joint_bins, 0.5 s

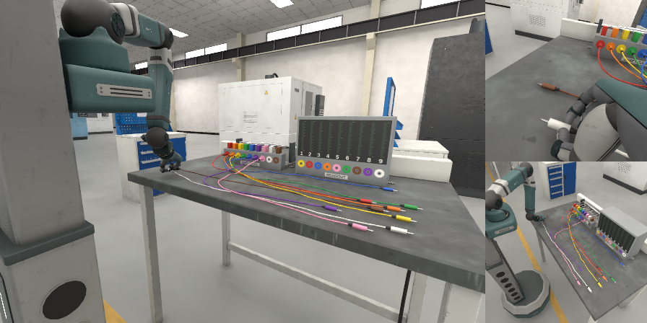R joints -31 70 127 -65 46, 409 246 15, 4 53 -85, 100 -8 0, 1, tips 18 34 106, 19 56 108, 7 44 64. Torso joints 820. Base. Camera -201 -573 260, 81 56 -20, 57 -82 0

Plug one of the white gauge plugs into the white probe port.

132 108 136 140 127 0 128 128 128 128 128 128 128 129 128 128 128 128 128
